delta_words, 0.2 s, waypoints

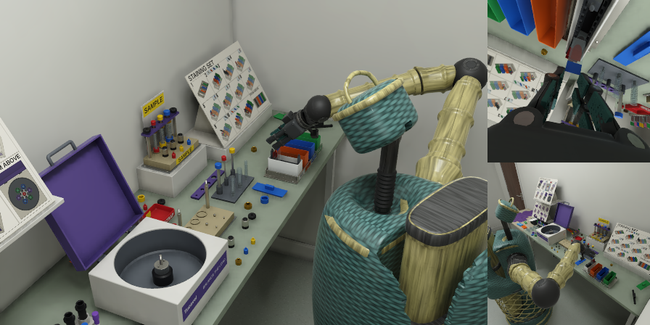R 93 975 1771, -57 70 42, -43 18 -89, 25. Base. Camera 1922, -1 52 86, 100 2 0

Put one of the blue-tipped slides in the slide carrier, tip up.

R down 2 near 2 close 4 B500500500
